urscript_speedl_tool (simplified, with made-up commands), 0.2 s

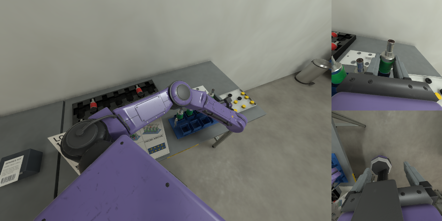R 582 335 -6, 0 100 0, 55 0 -84, 94. L 264 524 454, -32 18 93, 95 -2 33, 37. Base. Head 38 56. Camera 667, 0 83 56, 100 0 0

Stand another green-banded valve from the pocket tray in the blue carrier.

right: speedl(in_tool([0.001, 0.001, 0.001, 0.00, 0.00, 0.00]), a=5)
right: rq_move(0)
left: speedl(in_tool([-0.027, 0.009, -0.015, 0.04, 0.01, 0.02]), a=5)
left: rq_move(181)
set_base([0.000, 0.000, 0.00])
set_head([0.00, 0.00])
